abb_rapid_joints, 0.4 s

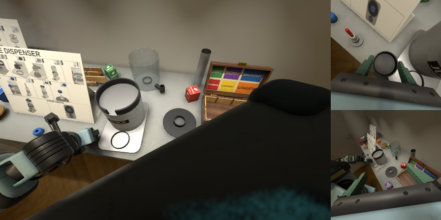R joints 128 137 -42 128 -29 85 -9, 156 -412 488, 73 47 -50, 47 -87 -13, 110. L joints 79 43 -80 124 -149 81 73, 476 143 66, 55 -8 -83, -14 -99 1, 66. Torso joints 443. Base. Camera 155 -34 543, 49 -27 -83, -48 -88 0
T_ROB_R: MoveAbsJ [128.0,136.7,-41.8,127.7,-29.5,85.5,-9.1], vmax, fine, tool0;
T_ROB_R: g_MoveTo 110.0;
T_ROB_L: MoveAbsJ [79.3,42.8,-80.3,124.4,-149.1,81.4,72.9], vmax, fine, tool0;
T_ROB_L: g_MoveTo 66.3;
Set_torso [443.4];
Set_base [0.0,0.0,0.0];

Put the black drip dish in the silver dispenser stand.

T_ROB_R: MoveAbsJ [128.0,136.7,-41.9,127.8,-29.5,85.5,-9.1], vmax, fine, tool0;
T_ROB_L: MoveAbsJ [81.2,44.8,-84.7,129.7,-145.6,71.3,58.4], vmax, fine, tool0;
T_ROB_L: g_MoveTo 56.6;
